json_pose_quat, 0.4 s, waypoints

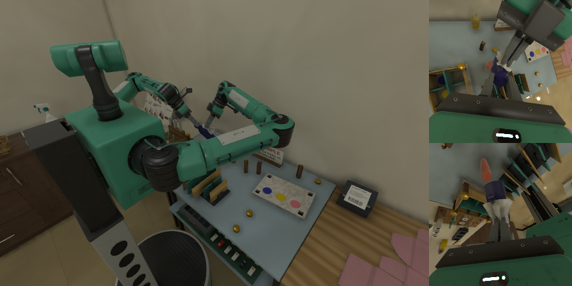R 477 -1 277, -48 29 -83, -64 -76 11, 3. L 436 36 292, 37 -44 -82, -43 -86 27, 29. Base. Camera -124 -667 772, 58 59 -56, 69 -72 -6
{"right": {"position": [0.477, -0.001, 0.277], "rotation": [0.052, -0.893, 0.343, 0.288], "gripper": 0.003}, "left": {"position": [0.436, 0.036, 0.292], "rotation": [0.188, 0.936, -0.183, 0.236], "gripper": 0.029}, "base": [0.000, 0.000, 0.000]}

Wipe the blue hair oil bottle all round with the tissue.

{"right": {"position": [0.509, -0.042, 0.207], "rotation": [0.045, -0.894, 0.338, 0.292], "gripper": 0.004}, "left": {"position": [0.438, 0.034, 0.294], "rotation": [0.174, 0.922, -0.236, 0.252], "gripper": 0.000}}
